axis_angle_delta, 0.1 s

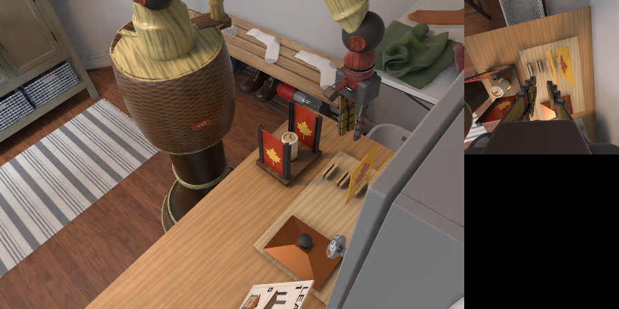R 515 314 245, 8 3 -100, 98 17 8, 24. Camera 973 -172 956, -60 20 -78, 44 89 -10

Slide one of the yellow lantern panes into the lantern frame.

position: 3.2 0.3 -0.8; rotation: -0.17 0.18 0.97 10.3
